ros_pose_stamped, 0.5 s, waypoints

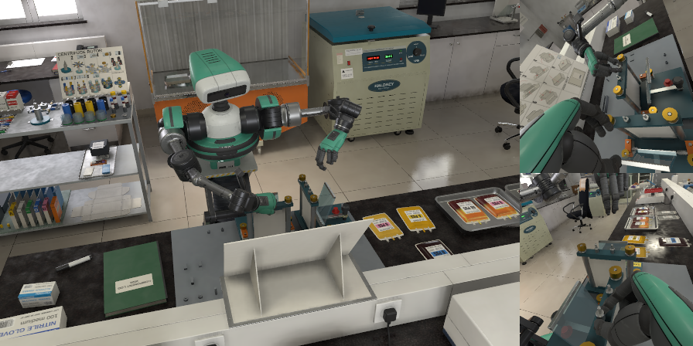R 486 78 219, -69 0 -73, 1 100 -1, 2, tips 17 35 124, 16 58 127, 6 45 64, -10 43 57, -22 41 52. L 428 342 314, 0 0 -100, -50 86 0, 34, tips 15 -22 124, 24 -72 125, 6 -71 125, -10 -40 66, -21 -39 59. Base. Camera 1816 -171 1187, -84 15 -52, 21 98 -4
right_pose: {position: {x: 0.4859, y: 0.0784, z: 0.2193}, orientation: {x: -0.004, y: -0.930, z: 0.003, w: 0.369}}
right_gripper: {position: 0.0017}
right_thumb: {thumb_x: 0.0167, thumb_y: 0.0346, thumb_z: 0.1241}
right_index: {index_x: 0.0161, index_y: 0.0580, index_z: 0.1266}
right_middle: {middle_x: 0.0065, middle_y: 0.0446, middle_z: 0.0643}
right_ring: {ring_x: -0.0098, ring_y: 0.0428, ring_z: 0.0574}
right_little: {little_x: -0.0216, little_y: 0.0415, little_z: 0.0520}
left_pose: {position: {x: 0.4279, y: 0.3422, z: 0.3138}, orientation: {x: -0.261, y: 0.965, z: 0.002, w: 0.002}}
left_gripper: {position: 0.0344}
left_thumb: {thumb_x: 0.0154, thumb_y: -0.0219, thumb_z: 0.1241}
left_index: {index_x: 0.0237, index_y: -0.0715, index_z: 0.1252}
left_middle: {middle_x: 0.0061, middle_y: -0.0712, middle_z: 0.1252}
left_ring: {ring_x: -0.0098, ring_y: -0.0404, ring_z: 0.0660}
left_little: {little_x: -0.0209, little_y: -0.0393, little_z: 0.0591}
base: {forward: 0.0000, left: 0.0000, turn_left: 0.000}

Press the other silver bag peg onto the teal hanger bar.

right_pose: {position: {x: 0.4846, y: 0.0768, z: 0.2172}, orientation: {x: 0.010, y: -0.935, z: -0.028, w: 0.353}}
right_gripper: {position: 0.0003}
right_thumb: {thumb_x: 0.0167, thumb_y: 0.0501, thumb_z: 0.1186}
right_index: {index_x: 0.0191, index_y: 0.0404, index_z: 0.1200}
right_middle: {middle_x: 0.0065, middle_y: 0.0450, middle_z: 0.0630}
right_ring: {ring_x: -0.0100, ring_y: 0.0429, ring_z: 0.0559}
right_little: {little_x: -0.0212, little_y: 0.0415, little_z: 0.0519}
left_pose: {position: {x: 0.4282, y: 0.3423, z: 0.3137}, orientation: {x: -0.261, y: 0.965, z: 0.002, w: 0.002}}
left_thumb: {thumb_x: 0.0156, thumb_y: -0.0215, thumb_z: 0.1245}
left_index: {index_x: 0.0239, index_y: -0.0717, index_z: 0.1252}
left_ring: {ring_x: -0.0099, ring_y: -0.0406, ring_z: 0.0652}
left_little: {little_x: -0.0214, little_y: -0.0392, little_z: 0.0586}
